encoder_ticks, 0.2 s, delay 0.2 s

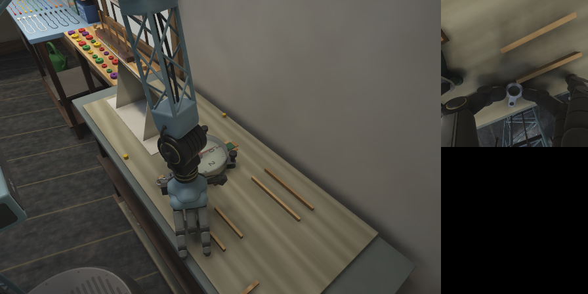R joints 9 46 -13 130 54 8 46, 488 -183 23, -2 -4 -100, -48 -87 5, 27, tips 0 -27 158, 30 106 170, 0 24 160, -30 107 171. Torso joints 633. Camera 268 -573 722, 46 56 -69, 78 -63 1
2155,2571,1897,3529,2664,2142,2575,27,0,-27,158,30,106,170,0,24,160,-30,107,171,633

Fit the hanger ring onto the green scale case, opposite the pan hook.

2013,2519,1781,3506,2544,2250,2699,13,0,-18,154,30,96,176,0,10,153,-30,100,174,633
